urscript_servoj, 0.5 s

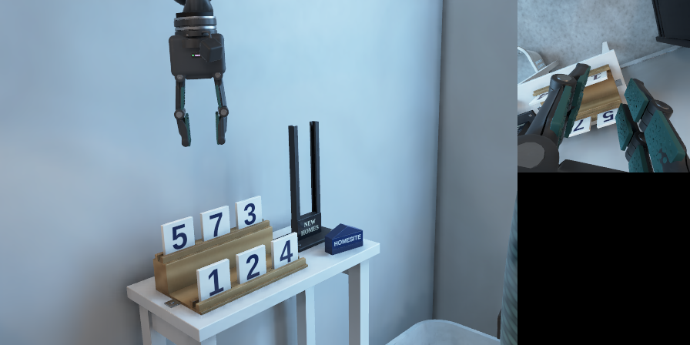R joints 152 15 42 101 -31 -69 94, 656 -8 326, -1 1 -100, 73 68 0, 40. Torso joints 478. Camera 80 596 459, 60 -77 -24, -80 -60 -5
servoj([2.6597, 0.2657, 0.7343, 1.7690, -0.5326, -1.2081, 1.6436])
rq_move(163)
set_torso([0.478])

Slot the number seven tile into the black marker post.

servoj([2.6217, 0.2689, 0.5597, 1.7241, -0.5243, -1.1327, 1.8531])
rq_move(164)
